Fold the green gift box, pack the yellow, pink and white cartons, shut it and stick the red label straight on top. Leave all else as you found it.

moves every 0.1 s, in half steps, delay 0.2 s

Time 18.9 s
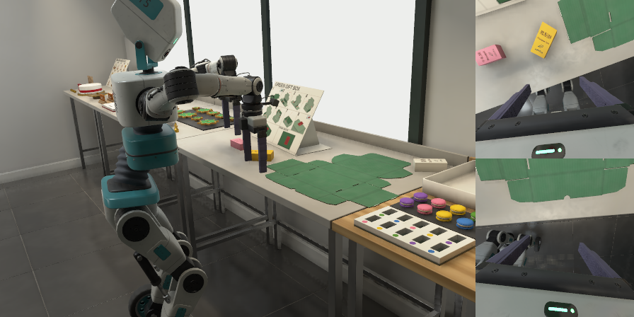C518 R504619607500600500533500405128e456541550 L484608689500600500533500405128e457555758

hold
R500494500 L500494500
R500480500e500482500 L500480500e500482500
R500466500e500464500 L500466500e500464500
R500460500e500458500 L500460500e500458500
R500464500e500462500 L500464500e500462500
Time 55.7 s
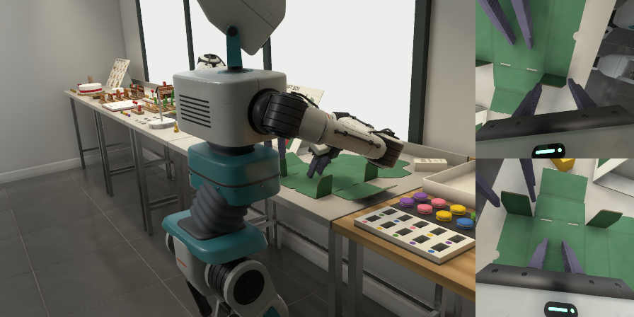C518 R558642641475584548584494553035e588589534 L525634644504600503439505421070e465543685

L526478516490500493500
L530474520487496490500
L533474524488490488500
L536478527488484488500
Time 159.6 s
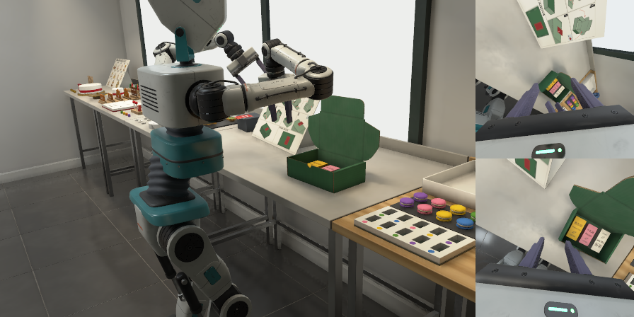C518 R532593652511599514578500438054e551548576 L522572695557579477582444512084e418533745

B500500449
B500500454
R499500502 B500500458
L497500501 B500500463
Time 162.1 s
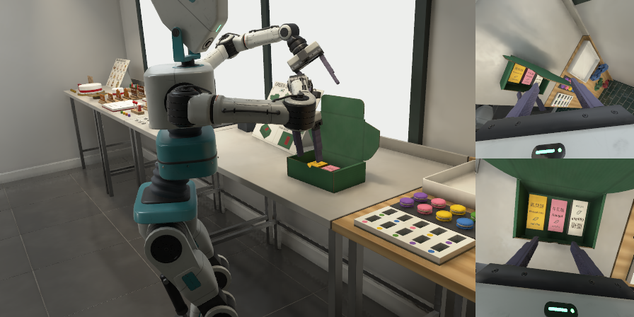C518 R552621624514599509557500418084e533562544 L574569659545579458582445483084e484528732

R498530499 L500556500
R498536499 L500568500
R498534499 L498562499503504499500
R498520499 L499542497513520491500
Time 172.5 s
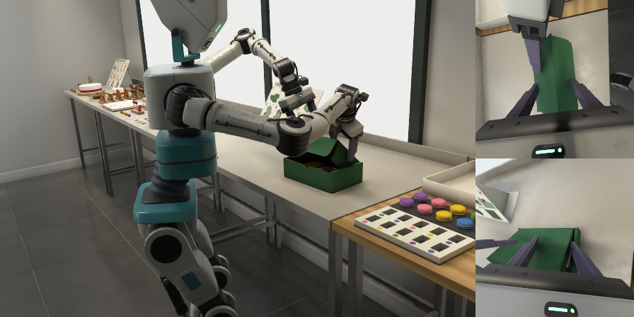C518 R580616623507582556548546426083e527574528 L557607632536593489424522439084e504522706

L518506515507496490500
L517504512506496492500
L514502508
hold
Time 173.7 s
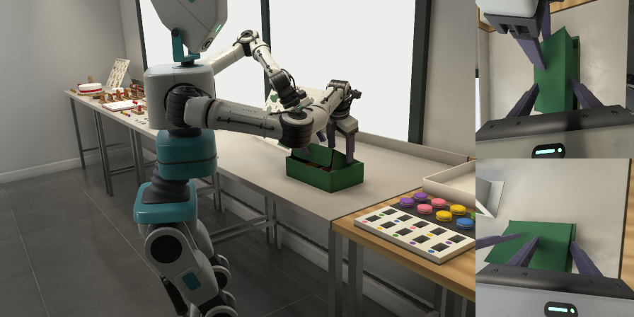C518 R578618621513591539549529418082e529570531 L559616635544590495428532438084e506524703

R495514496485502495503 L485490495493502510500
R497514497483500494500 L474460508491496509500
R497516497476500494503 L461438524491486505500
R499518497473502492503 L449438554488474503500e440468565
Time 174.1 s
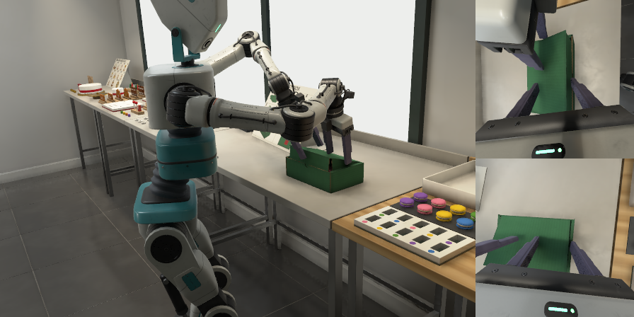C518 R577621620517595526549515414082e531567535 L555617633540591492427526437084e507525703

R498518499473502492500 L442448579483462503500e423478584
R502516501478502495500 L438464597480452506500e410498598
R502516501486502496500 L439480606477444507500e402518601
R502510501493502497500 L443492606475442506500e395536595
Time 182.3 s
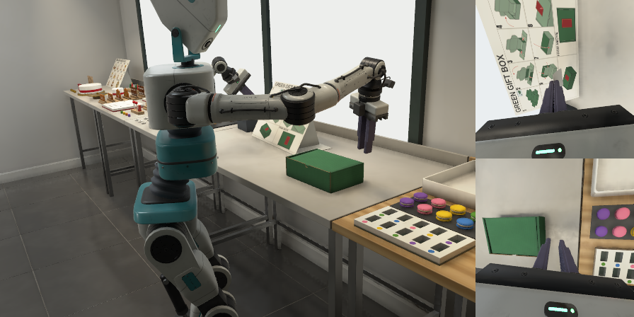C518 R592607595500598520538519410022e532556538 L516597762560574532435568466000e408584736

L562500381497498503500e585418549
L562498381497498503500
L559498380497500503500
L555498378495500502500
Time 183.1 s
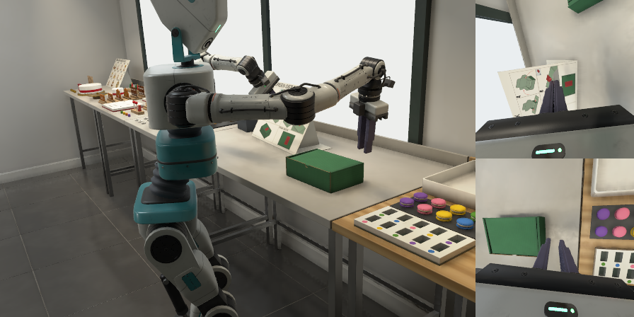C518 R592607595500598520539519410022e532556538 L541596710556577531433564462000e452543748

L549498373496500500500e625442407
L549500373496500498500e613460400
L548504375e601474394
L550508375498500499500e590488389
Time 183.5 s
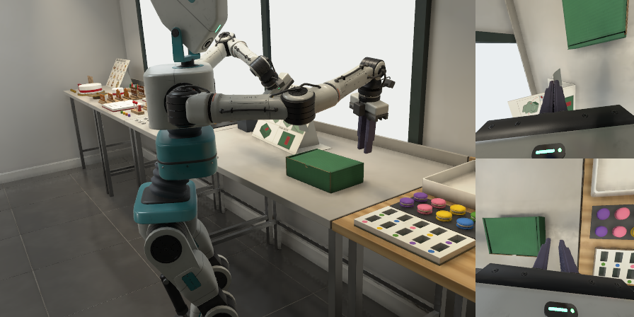C518 R592607595500598520538519410022e532556538 L552596682555578530433563461000e483525731

L552510376e578500386
L552514376498500499500e568510384
L552522381498498499500e559520380
L551534387502494501500e551532372
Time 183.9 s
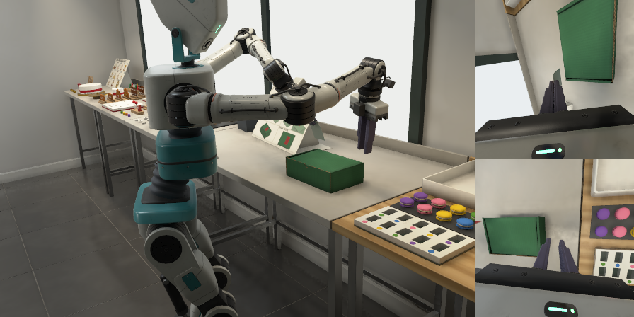C518 R592607595500598520538519410022e532556538 L563598654555578531433563460000e504522706

L542534412504494502500
L522518455
hold
hold
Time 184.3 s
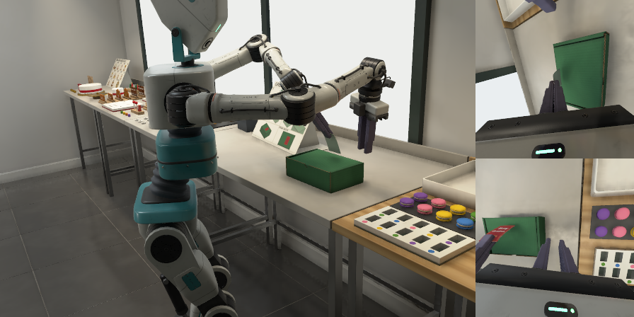C518 R592607594500598520538519410022e532556538 L572605633552578535434562458000e515528679

hold
hold
hold
hold
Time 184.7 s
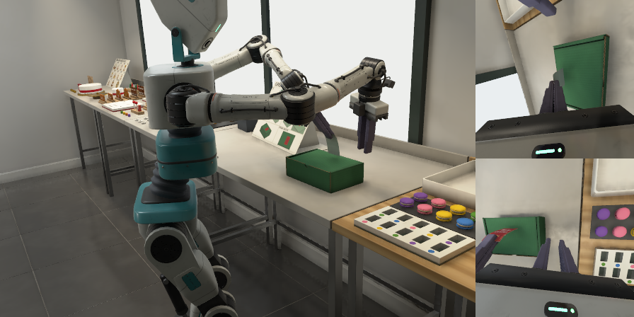C518 R592607595500598520539519410022e532556538 L572604633553578534434563458000e515529678

L502500501
L502500501
hold
hold
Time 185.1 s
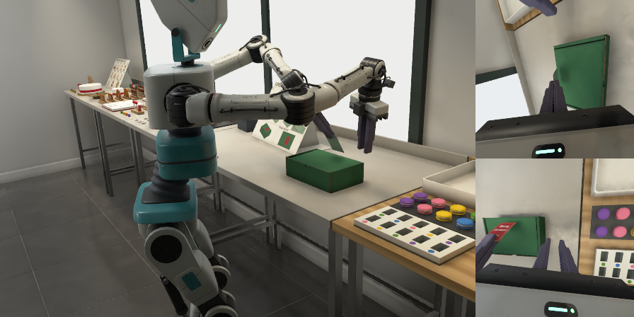C518 R592607595500598520538519410022e532556538 L572604633553578534434563458000e515529678

L501514498493500510500
L499526497486502520500
L497524497492502512500
L492520494501500498500
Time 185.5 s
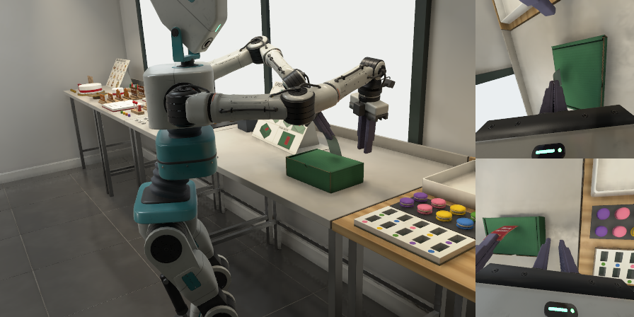C518 R591607595500598520538519410022e532556538 L572606633549582531431558456000e515530679

L482520487508500486500
L474524484514500480500
L473528481514500480500
L476530485509500484500e503508455
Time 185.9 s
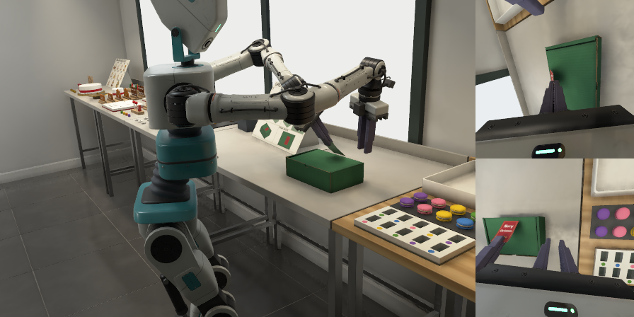C518 R592607595500598520538519410022e532556538 L570611631551580533433561457000e516532678

L482532487508500488500
L484534491507500490500
L490534493507500490500
L495528498506500492500
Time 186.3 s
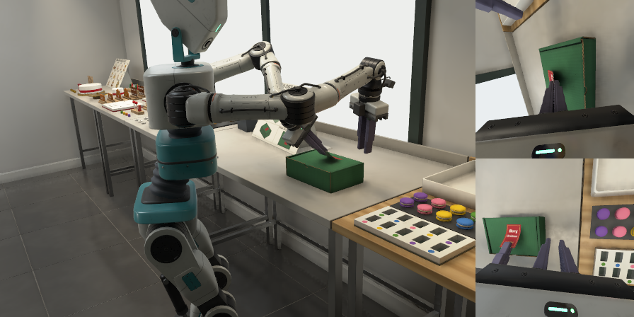C518 R592607595500598520538519410022e532556538 L565618628560570538441571462000e517534669

L496516498
L498506499501500498500
hold
L500500500
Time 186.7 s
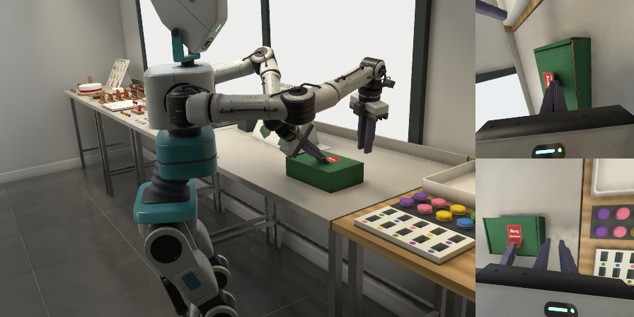C518 R592607595500598520539519410022e532556538 L564623627564566540444575465000e518538663

L500500500500500500510
L500500500500500500508
hold
hold
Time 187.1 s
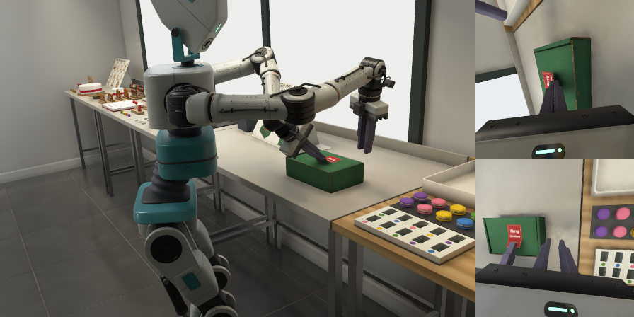C518 R592607595500598520539519410022e532556538 L564623627564565540445576465000e518539663

hold
hold
hold
hold
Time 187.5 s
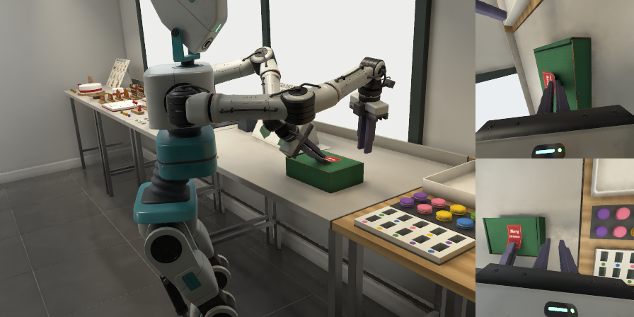C518 R592607595500598520538519410022e532556538 L564623627564566540445576465007e518539663

hold
L494496495
L484490491499500502500
L472474483498500505500
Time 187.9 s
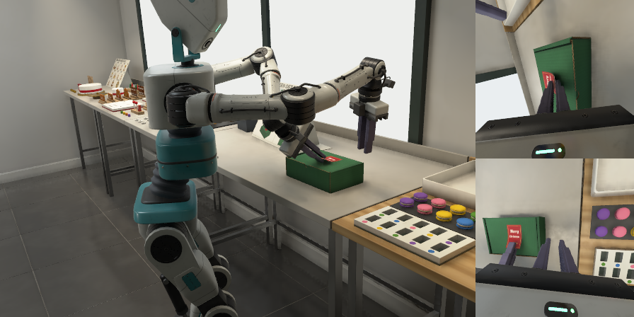C518 R592607595500598520538519410022e532556538 L563623627564566540445576465007e518539663

R498500504 L465458484494498508500
R492502527496498498500 L453458516489494510500
R484504554495494496500 L445466554482490510500e491460579
R478504567494492493500 L443470573480488511500
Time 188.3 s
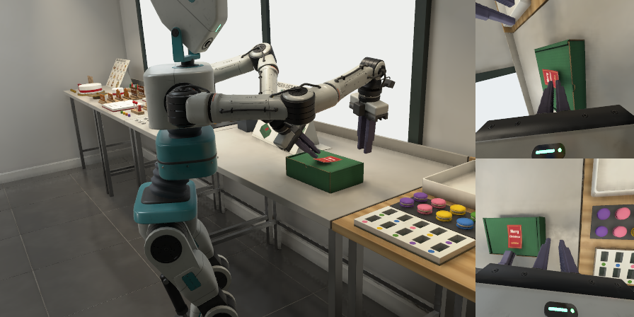C518 R591607595500598520539519410022e532556538 L557616624560570539442572462007e517535664

R480506563493494492500 L443470573480486511500
R480506563494494493500 L447474575479484512500
R480506563494492493500 L450478581480482515500
R479506565494492493500 L457482586477482516500
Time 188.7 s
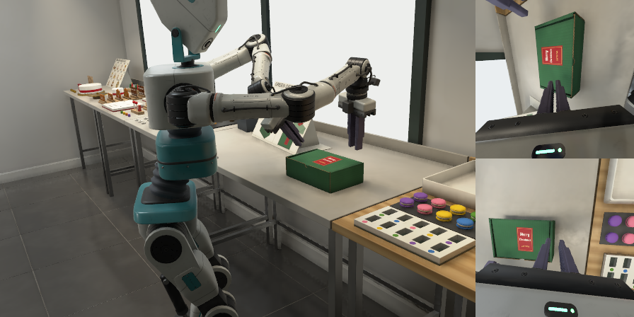C518 R587608609504599515544512411022e534557545 L544610639552579532441560446007e514528684

R479506565494494493500 L464486589477482518500e435502629
R480510563494494493500 L470490592477480518500
R482516560494494495500 L472490591477480518500
R482530554495494496500 L473490589476480520500
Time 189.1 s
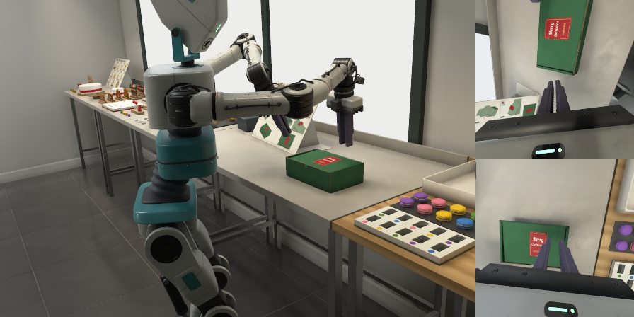C518 R582610624508599511549506413022e534556555 L536606658537590523443542430007e503527712

R486544546496494494500e495514535 L475490590474480519500
R490556531e496520523 L476490588475480517500
R494558517e498522510 L476488581477482516500
R497548507500498500500e498524505 L484492550488490512500
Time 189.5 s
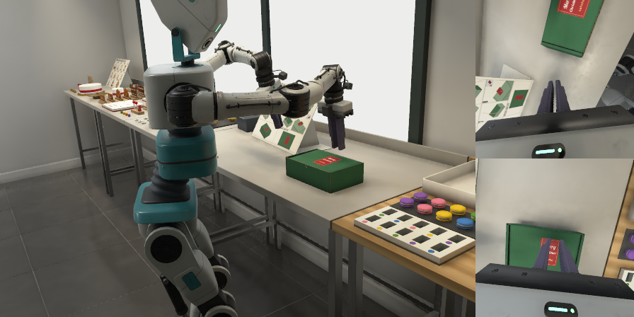C518 R579618635512599507553500415022e533558565 L530603678522597508450518415007e482534736

R499530502e498518504
Re500504500 L501500503
L502502501
R494498493
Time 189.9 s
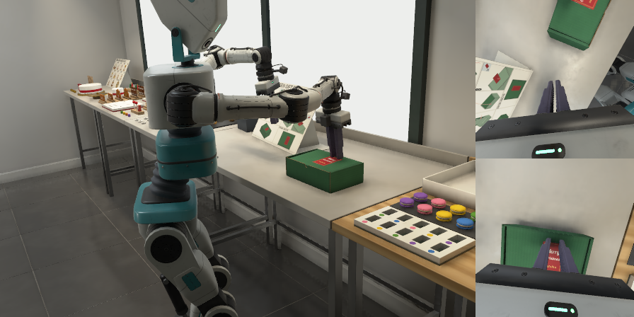C518 R578625637512599507554500416022e532562567 L527602686515599501454508411007e469539743

R487488490
R480492486
R477502483
R483514488
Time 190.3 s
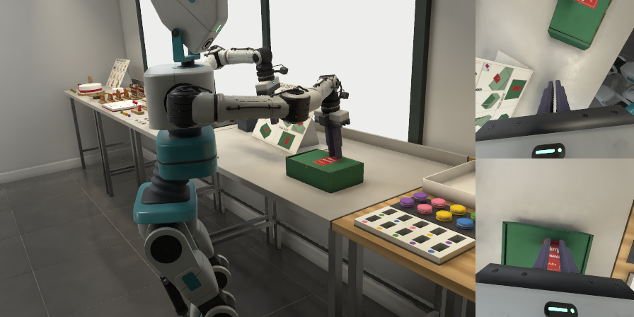C518 R577624635512599507554500416022e533562565 L527602687515599502454508411007e469539743

R494514495
R498510499
R498508499
R493498497
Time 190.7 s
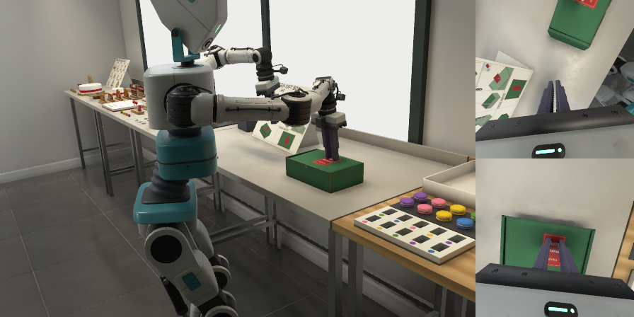C518 R574626633512599508554500416022e533563560 L527602687515599502454509411007e469539743

R486488492
R480492486
R476502485
R484512491
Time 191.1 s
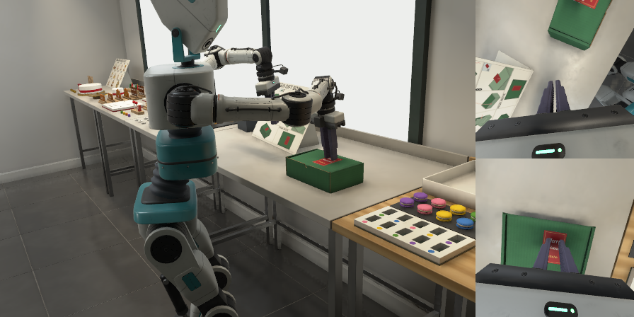C518 R572624632512599507554500416022e533563559 L527602687515599502454508411007e469539743

R495514498
R500510500
R500506500
R494498495
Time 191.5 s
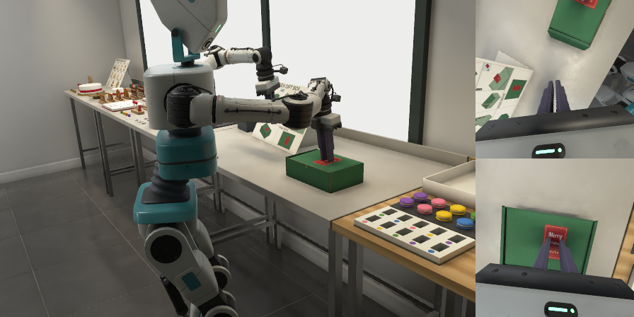C518 R569626630512599508554500416022e533564556 L527602687515599502454509411007e469539743

R486488492
R480490486
R476504485
R485514489
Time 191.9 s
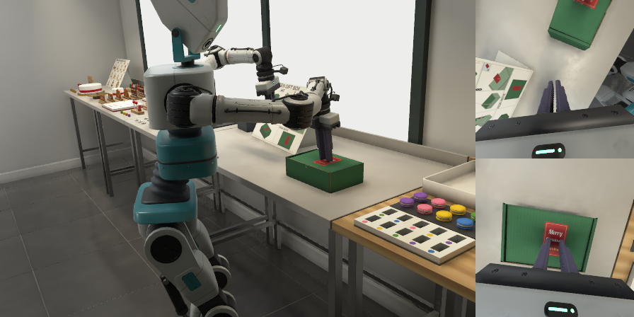C518 R567624629512599508554500416022e533564554 L527602687515599502454508411007e469539743

R495514498
R500510500
hold
hold
hold
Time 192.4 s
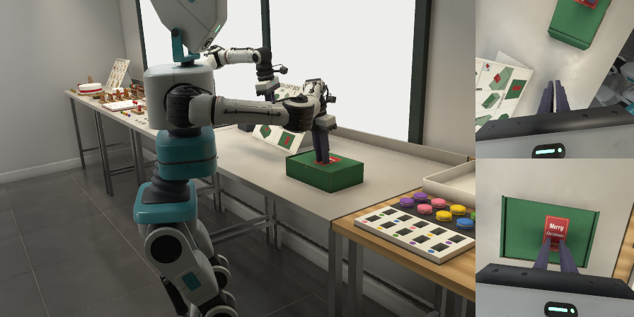C518 R564626627512599508554500416022e533565551 L527602687515599502454509411007e469539743

R501462498500500500540 L500500500498500499540
R504420491500502500540e503454493 L500500500498500499540
R522412466502506501540 L500498500500500500540
R541436439501510503540 L500500500502500501540
R553464421502512505531 L501502498500500500538
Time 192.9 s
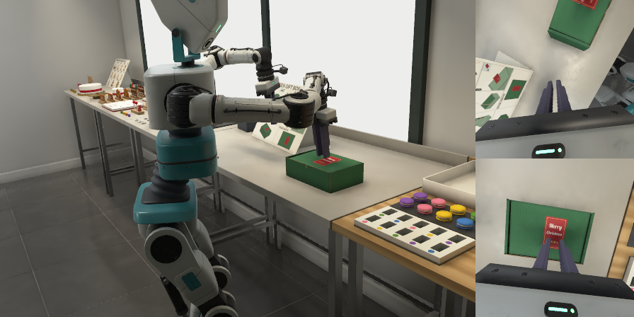C518 R565618626512599508553500415027e534561550 L527602687515599501454508411021e469540744

R557480414503512503500 L500500500
R558490410503514503500
R558492410503514503500
R558492410503514503500e492492459
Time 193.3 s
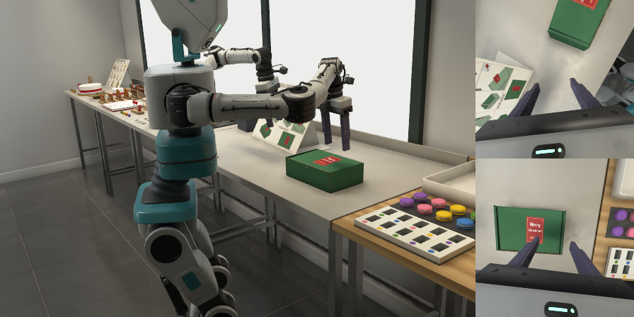C518 R575608610510599508546503411080e533556540 L527602687515599501454508411080e469540744

R558492410503514503500e492490468
R560490411503514503500e491490476
R555492417501514503500
R534494449500508500500
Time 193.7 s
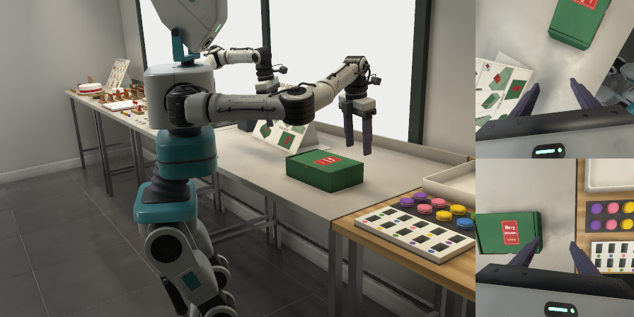C518 R588606590508599510536507407080e531555531 L527602687515599501454508411080e469539744

R512498483
hold
hold
hold
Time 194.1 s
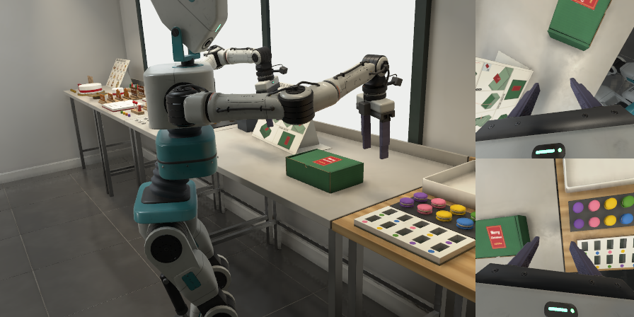C518 R596605579507599511530508405080e530554529 L527602687515599501454508411080e469539744

hold
hold
hold
hold
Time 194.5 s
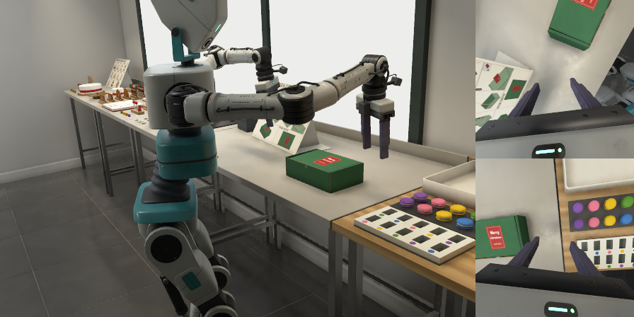C518 R596605579508599511530508405080e530554529 L527602687515599501454508411080e469539744

hold
hold
hold
hold
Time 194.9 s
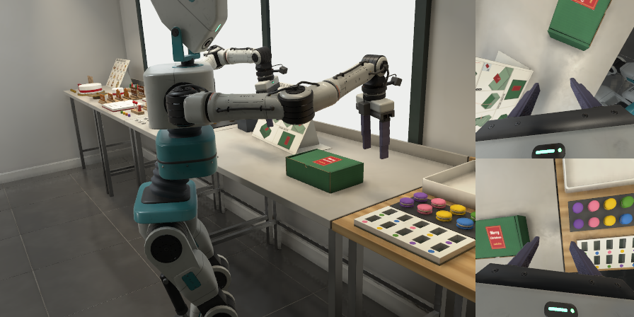C518 R596605579508599511530508405080e530554529 L527602687515599501454508411080e469539744

done
